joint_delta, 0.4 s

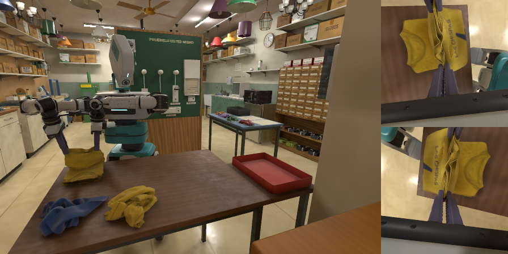R joints 94 40 -86 95 -71 105 -53, 413 -189 953, -28 3 -96, 90 35 -25, 7. L joints 100 13 -91 96 112 -80 14, 361 -56 953, -19 -21 -96, -90 -35 25, 4. Torso joints 318. Base. Camera 1320 451 1306, -97 0 -24, 0 100 0

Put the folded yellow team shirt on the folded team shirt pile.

R494418437371509500443497 L443514493428516493410496 B500500500
